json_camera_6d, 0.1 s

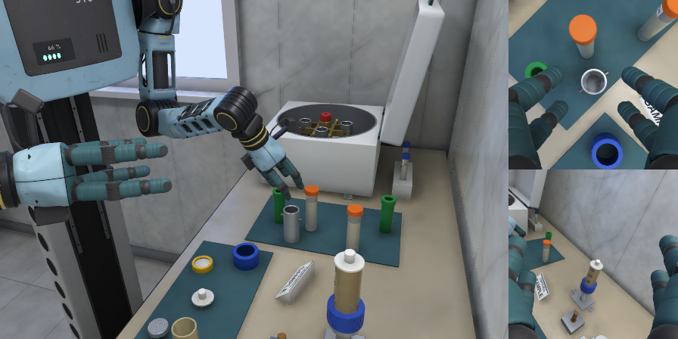R -127 -8 474, 91 -13 39, 41 11 -91, 112, tips 19 -66 131, 19 66 131, -19 66 131, -19 -66 131. L 70 31 903, 48 66 57, 43 39 -81, 49, tips 19 32 131, 19 -33 131, -19 -33 131, -19 32 131. Base. Camera 602, -5 -89 -45
{"right": {"position": [-0.127, -0.008, 0.474], "rotation": [-0.078, -0.985, -0.157, 0.409, 0.112, -0.906], "gripper": 0.112, "thumb": [0.019, -0.066, 0.131], "index": [0.019, 0.066, 0.131], "middle": [-0.019, 0.066, 0.131], "ring": [-0.019, -0.066, 0.131]}, "left": {"position": [0.070, 0.031, 0.903], "rotation": [0.767, -0.635, 0.094, 0.426, 0.394, -0.815], "gripper": 0.049, "thumb": [0.019, 0.032, 0.131], "index": [0.019, -0.033, 0.131], "middle": [-0.019, -0.033, 0.131], "ring": [-0.019, 0.032, 0.131]}, "base": [0.000, 0.000, 0.000]}

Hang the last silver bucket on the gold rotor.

{"right": {"position": [-0.127, -0.008, 0.474], "rotation": [-0.076, -0.985, -0.157, 0.410, 0.113, -0.905], "gripper": 0.112, "thumb": [0.019, -0.066, 0.131], "index": [0.019, 0.066, 0.131], "middle": [-0.019, 0.066, 0.131], "ring": [-0.019, -0.066, 0.131]}, "left": {"position": [0.067, 0.034, 0.901], "rotation": [0.769, -0.632, 0.095, 0.424, 0.393, -0.816], "gripper": 0.048, "thumb": [0.019, 0.032, 0.131], "index": [0.019, -0.032, 0.131], "middle": [-0.019, -0.032, 0.131], "ring": [-0.019, 0.032, 0.131]}, "base": [0.000, 0.000, 0.000]}
